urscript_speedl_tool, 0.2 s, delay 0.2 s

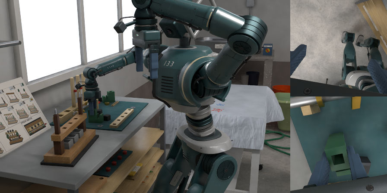R -287 547 1737, 1 100 0, 21 0 98, 30. L -1 194 1007, 0 100 0, -34 0 94, 110. Base. Camera 613, -1 26 97, 100 2 0

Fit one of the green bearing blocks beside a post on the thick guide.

speedl(in_tool([-0.001, 0.000, -0.070, 0.00, 0.00, 0.00]), a=5) # right
rq_move(212) # right
speedl(in_tool([0.000, 0.000, 0.000, 0.00, 0.00, 0.00]), a=5) # left
rq_move(0) # left
set_base([0.000, 0.000, 0.00])
